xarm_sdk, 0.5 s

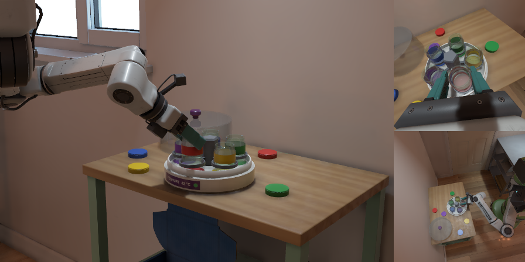R 777 -82 117, 70 -26 -67, -35 -94 1, 51. Camera -212 -854 469, 77 59 -25, 61 -79 0
arm.set_servo_cartesian([777.3, -81.8, 117.2, 179.5, -48.3, -20.0])
arm.set_gripper_position(460)

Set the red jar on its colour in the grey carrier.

arm.set_servo_cartesian([776.8, -80.9, 98.2, 179.6, -48.3, -20.0])
arm.set_gripper_position(359)
